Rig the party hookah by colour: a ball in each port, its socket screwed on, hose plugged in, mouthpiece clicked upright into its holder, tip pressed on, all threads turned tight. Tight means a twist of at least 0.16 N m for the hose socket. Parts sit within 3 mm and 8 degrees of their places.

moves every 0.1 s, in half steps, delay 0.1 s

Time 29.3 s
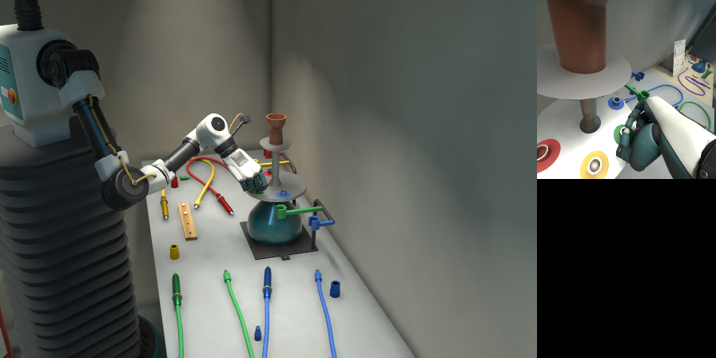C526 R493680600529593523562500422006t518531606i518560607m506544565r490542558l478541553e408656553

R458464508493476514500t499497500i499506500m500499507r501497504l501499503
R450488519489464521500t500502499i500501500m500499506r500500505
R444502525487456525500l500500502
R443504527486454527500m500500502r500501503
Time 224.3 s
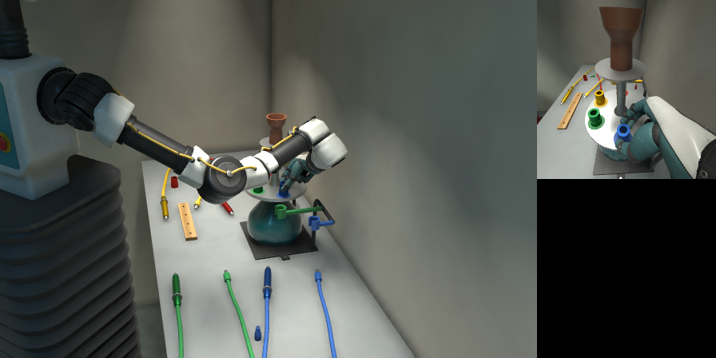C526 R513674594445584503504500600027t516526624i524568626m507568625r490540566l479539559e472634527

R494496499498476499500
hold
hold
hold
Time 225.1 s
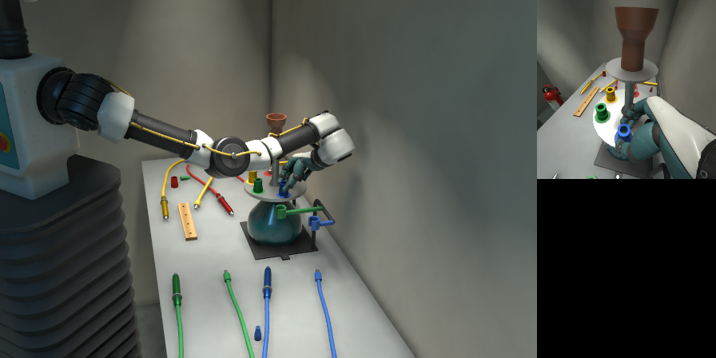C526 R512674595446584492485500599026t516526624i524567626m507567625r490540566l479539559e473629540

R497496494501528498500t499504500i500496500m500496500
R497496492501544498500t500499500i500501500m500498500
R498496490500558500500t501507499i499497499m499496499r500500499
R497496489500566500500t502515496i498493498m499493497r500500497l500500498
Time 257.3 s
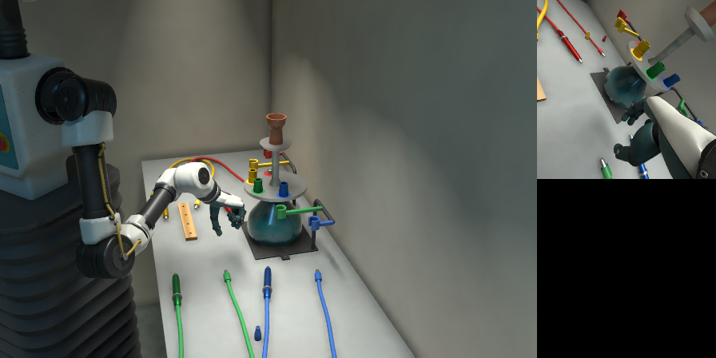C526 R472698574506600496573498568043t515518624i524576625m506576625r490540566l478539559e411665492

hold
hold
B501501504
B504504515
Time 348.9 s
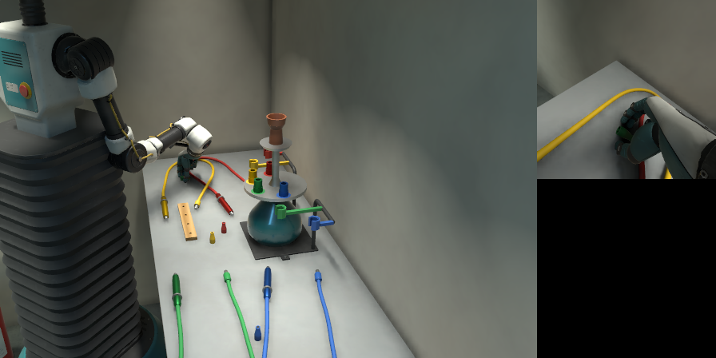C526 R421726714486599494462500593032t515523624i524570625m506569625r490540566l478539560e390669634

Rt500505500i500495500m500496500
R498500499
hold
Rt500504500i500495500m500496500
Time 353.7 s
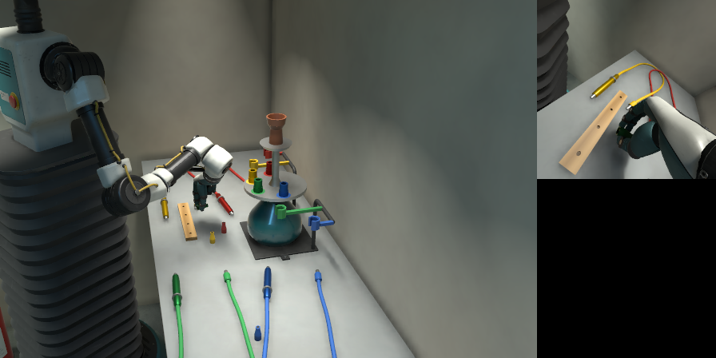C526 R447711627491600495464501593012t515532624i523559625m507560625r490543556l478542551e408661551

B491488482
hold
hold
hold
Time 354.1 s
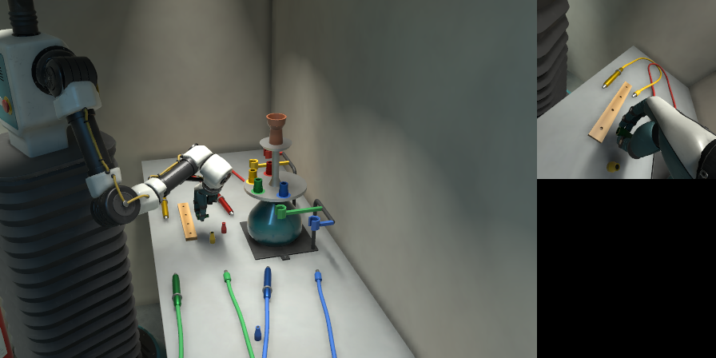C526 R449711614491600496470501595012t515533624i523559625m507560625r490543556l478542551e405661541

hold
hold
hold
hold
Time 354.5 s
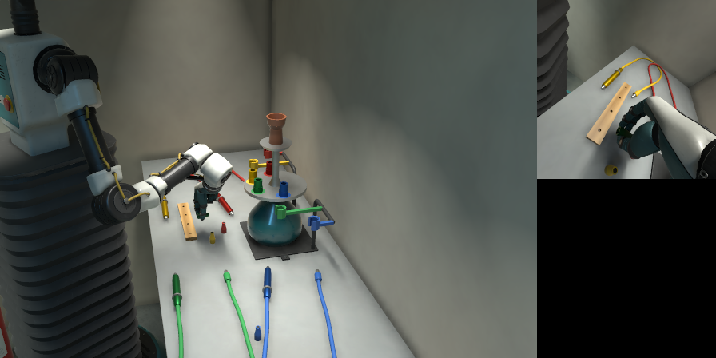C526 R449711616491600496469502595012t515533624i523559625m507560625r490543556l478542551e405661541

hold
hold
hold
R497496496500498500500
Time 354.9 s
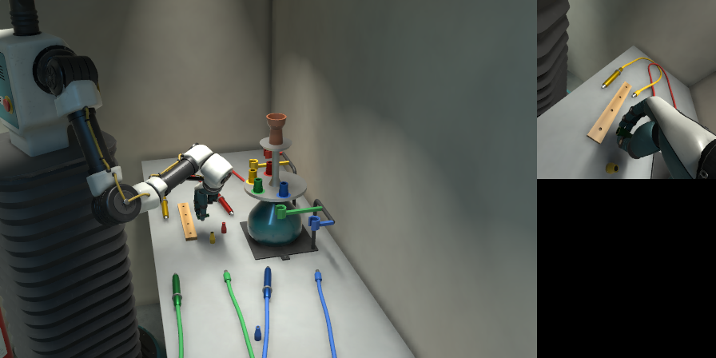C526 R449711615491600496469501595012t515533624i523559625m507560625r490543556l478542551e405661541

R491492473500492500500
R484488444499484502500
R474492424498476504500
R466502413497472505500t502514496m499494498
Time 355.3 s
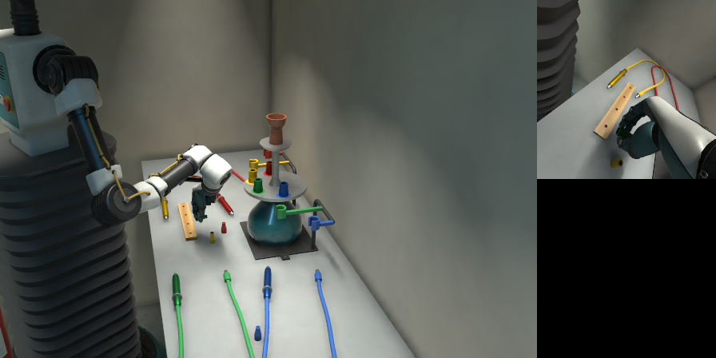C526 R447710609491599495464502593012t515533624i523559625m507560625r490543556l478542551e408656533

R464522414499472506500
R468542423499474506500
R476556450500482504500
R486560475
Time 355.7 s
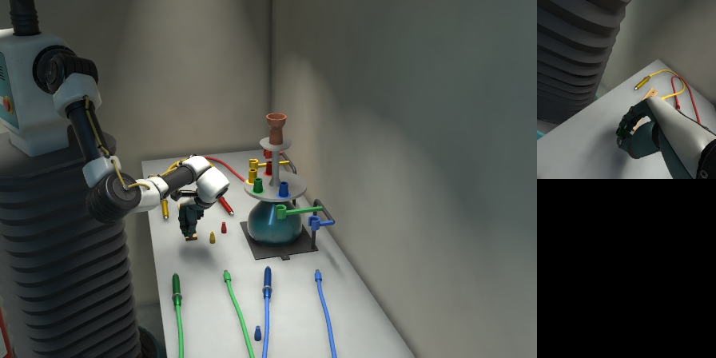C526 R440714591489599492446501584012t515532624i523559625m506559625r490543556l478542551e411644520

R495550493499496502500
R500536500t501516495m500495497
R501518503t502517495i499489496
hold
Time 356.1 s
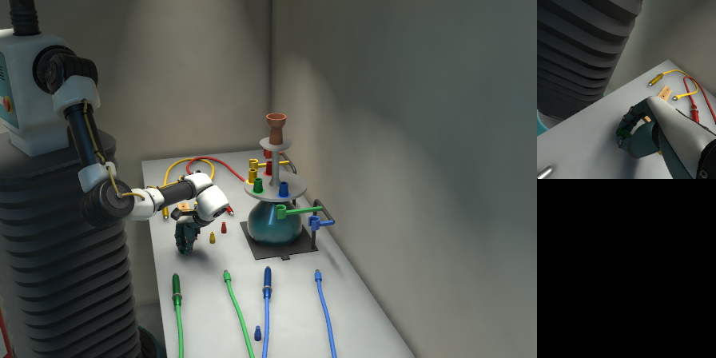C526 R439725588488599492442500582012t515532624i523559625m506559625r490543556l478542551e406651524

hold
Rt502512496i498492497m500495498
R499496502t501504499i499497499m500498499
Rt500499500i500501500m500501500
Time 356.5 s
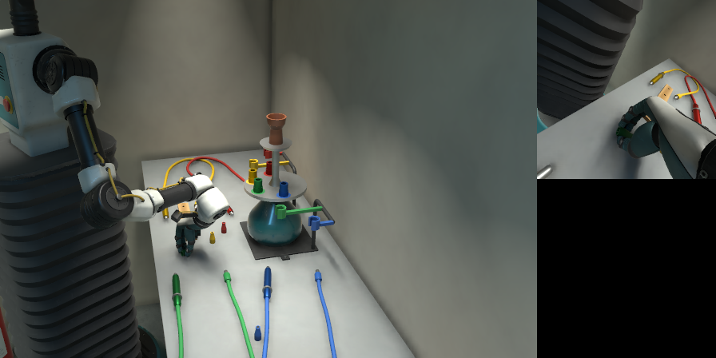C526 R439726587488599491442500582012t515532624i524558625m506560625r490543556l478542551e405651525

R499492502t500497500i500503500m500503500
R499472502t500495500i500505500m500505500
R504450500t500491500i500512500m500510500r500500503l500498504
R524444488495502502500t500493500i500510500m500508500r500499504l500499503
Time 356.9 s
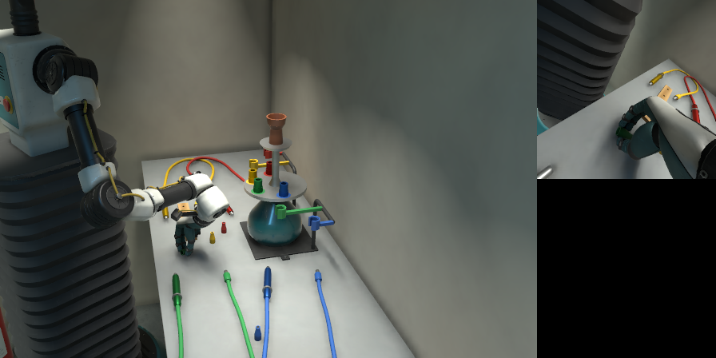C526 R439724588488599492442500582018t515529624i524561625m507562625r490543556l478542551e406650523

R550448474491504504500t500496500i500506500r500498507l501498506
R571454462488504505500r500499504l501500503
R583456457488506505500t500501500r500501504l500500503
R585454458490508506500r500500502l500500502
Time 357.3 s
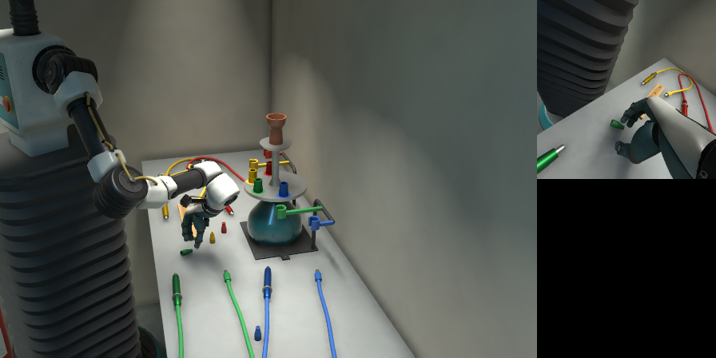C526 R448713582486598486444503583033t515523624i524571625m507570625r490541562l479540556e418638519

R583448457490508506500r500500502
R579442460493510505500
R575436460494512503500r500499501l501500501
R569430462496512503500r500499501
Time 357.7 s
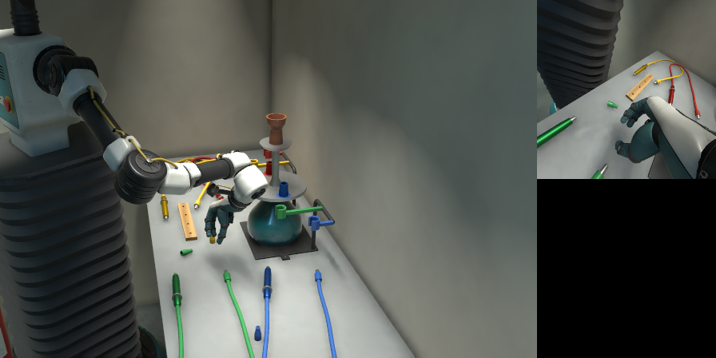C526 R465703573480596481449506586032t515524624i524571625m507570625r490541564l478540558e428629520

R568430461499512502500
R573440454501516503500r500499501l500499501
R576456449504518505500r500500501
R567482449506518505500
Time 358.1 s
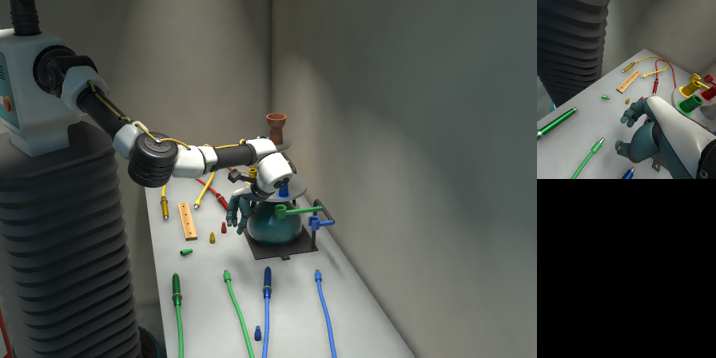C526 R481689564477596483458506591032t515524624i524570625m507570625r490540565l479539559e436620521

R550506456508516506500
R524512476504510505500
hold
hold
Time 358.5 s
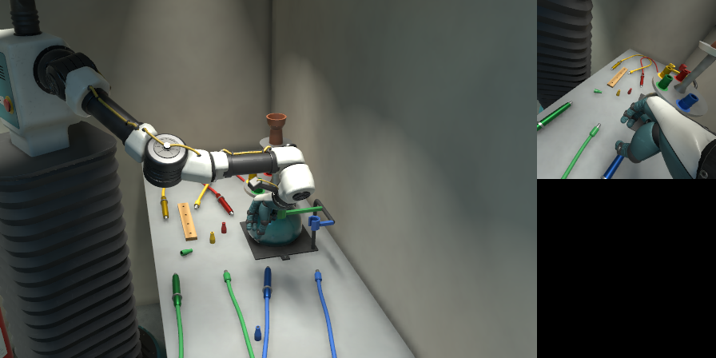C526 R492689555471595491469499595032t515524624i524570625m507570625r490540566l479539560e440625530

hold
hold
hold
hold
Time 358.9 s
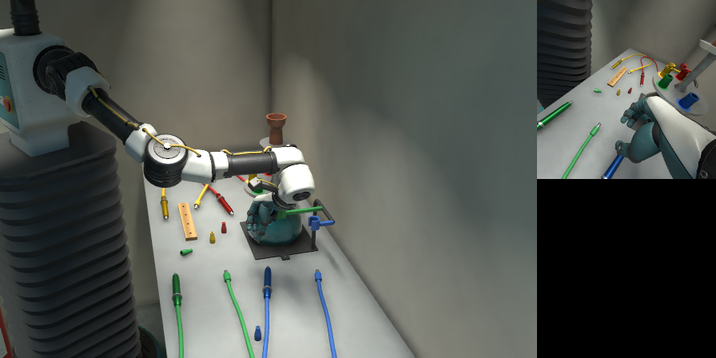C526 R492689555471595490468500595032t515524624i524570625m507570625r490540566l479539560e440625530

R495496502
R495494502
hold
hold
hold
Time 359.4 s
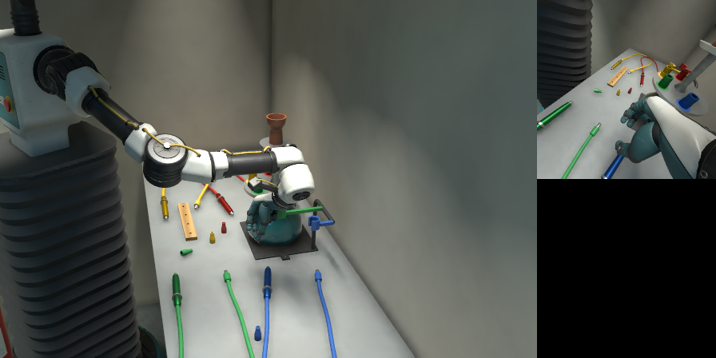C526 R492689555471595490468500595032t515524624i524570625m507570625r490540566l479539560e440625529

B499498498
B497493492
B494486483
B491479474
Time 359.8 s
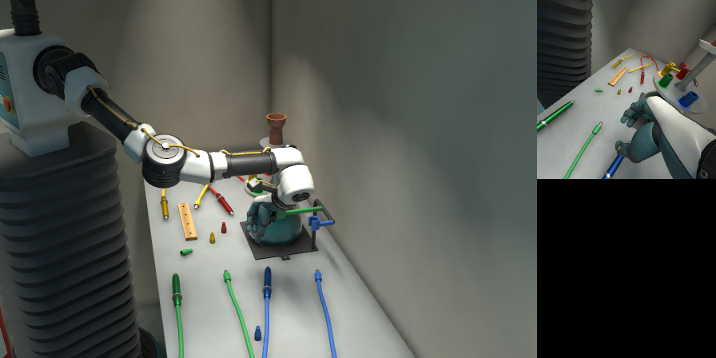C526 R491689552471595490470501595032t515524624i524570625m507570625r490540566l479539560e440625527

B489472467
B487468462
B485466459
B485467460
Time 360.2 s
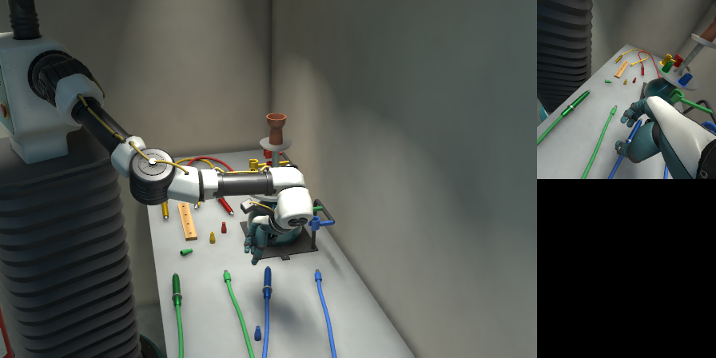C526 R490689524470595494480500598032t515524624i524570625m507570625r490540566l479539560e436625508

B486469462
B488472465
B490477471
B493483480
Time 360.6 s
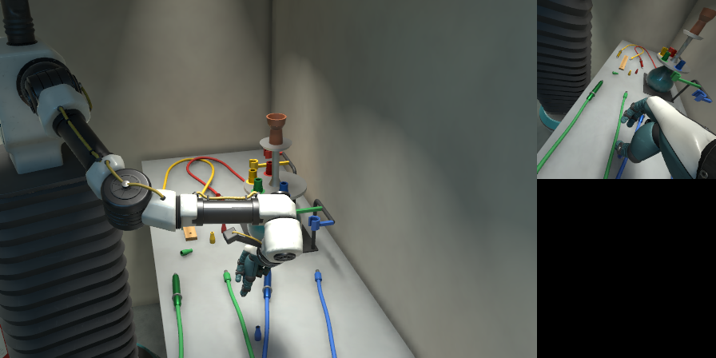C526 R485689495470595497491500600032t515524624i524570625m507570625r490540566l479539560e429625484

B496491489
hold
hold
hold
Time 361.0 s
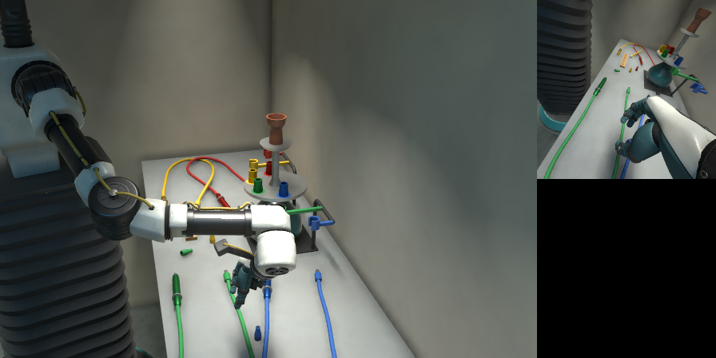C526 R483689488469595498494500600032t515524624i524570625m507570625r490540566l479539560e426625475

hold
hold
hold
R496504503e503510504
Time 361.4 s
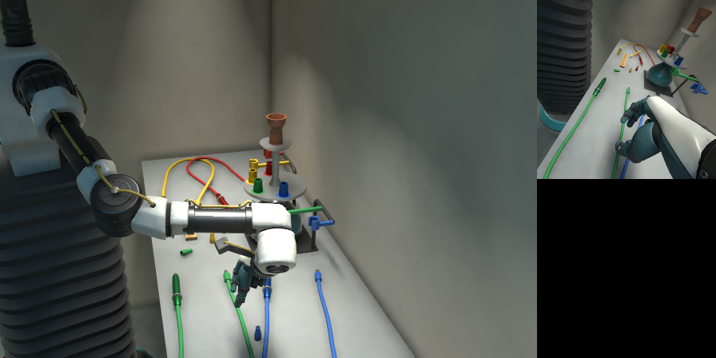C526 R483689488469595498494500600032t515524624i524570625m507570625r490540566l479539560e426625476

R495516504e503524504
R495534504e504540505
R496546503e505550507
R497546501e505550507
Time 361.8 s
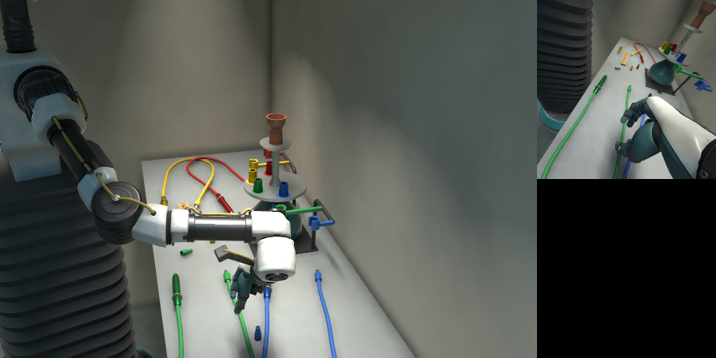C526 R483695488469595498493500600032t515524624i524570625m507570625r490540566l479539560e426629476

R499540502e504544505
R499534502e504540502
R497532501e504538500
R497532501e504538500
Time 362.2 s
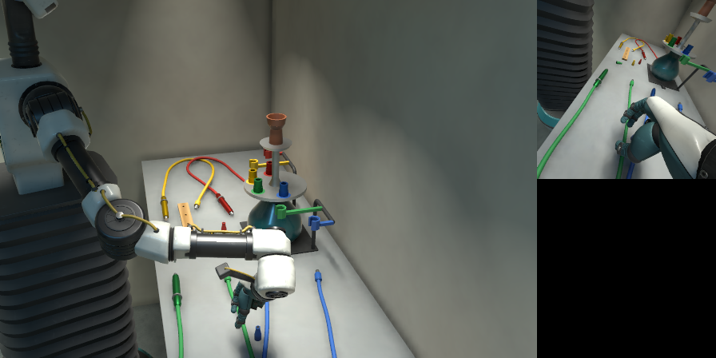C526 R483704488469595498493500600032t515524624i524570625m507570625r490540566l479539560e427638477

R496534503e503538499
R496534503e503538499
R497528501e504532497
R497516501e502524492
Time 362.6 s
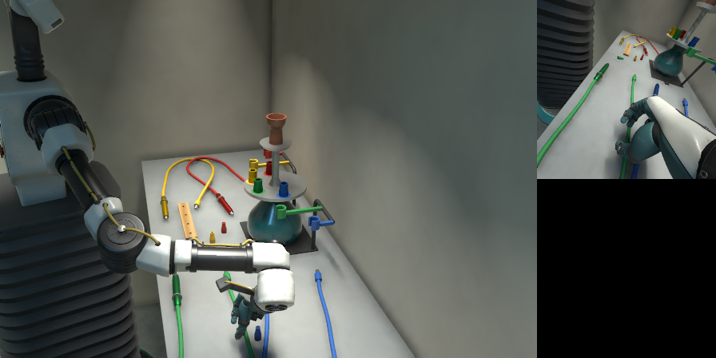C526 R483713488469595498493500600032t515524624i524570625m507570625r490540566l479539560e427645476

Re502510492
hold
hold
R496498503
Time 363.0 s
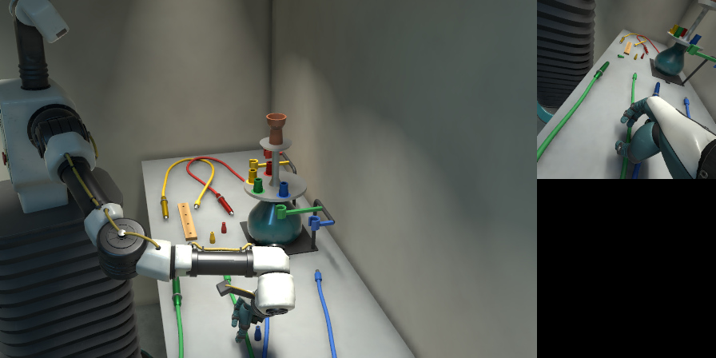C526 R483714488469595498493500600032t515524624i524570625m507570625r490540566l479539560e427647473

hold
R507496504
R529488506499502497500
R550484517498502495500
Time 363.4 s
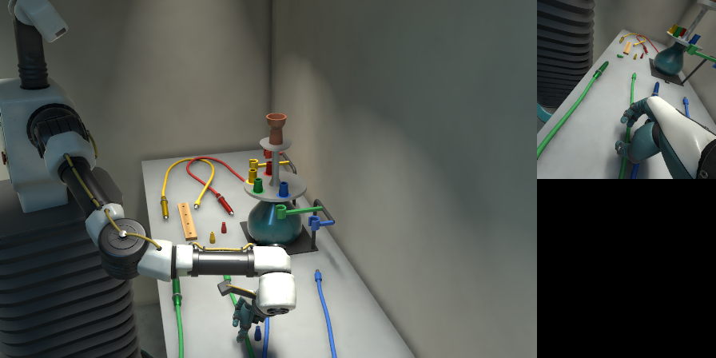C526 R485714488470595498494500600032t515524624i524570625m507570625r490540566l479539560e427648475

R560486536499500497500
R557492550
R544508554501496503500
R526518545500494504500
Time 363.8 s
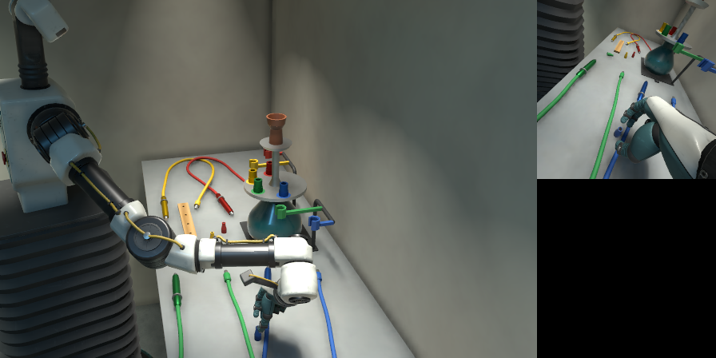C526 R497712495471596498494500600032t515524624i524570625m507570625r490540566l479539560e438654489

R509512527
hold
hold
hold
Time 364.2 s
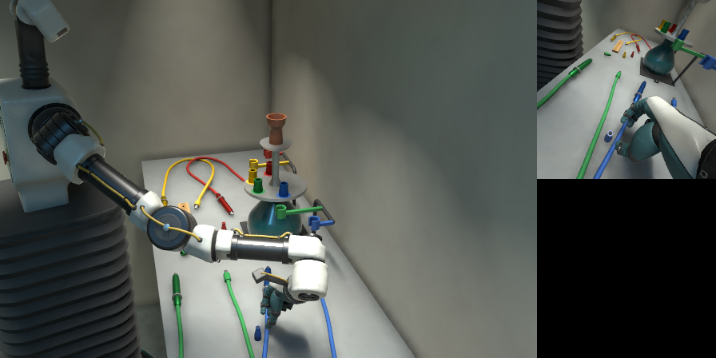C526 R500715500469595498492500600032t515524624i524570625m507570625r490540566l479539560e447653501

hold
R494496503
R493494505
R491494504
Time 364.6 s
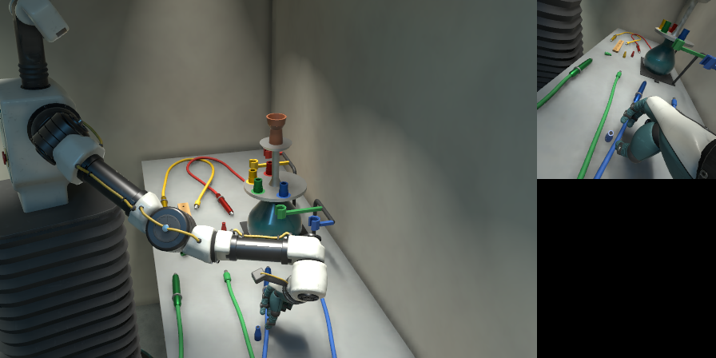C526 R500715500469595497492500600032t515524624i524570625m507570625r490540566l479539560e446653501

hold
hold
hold
R485510499
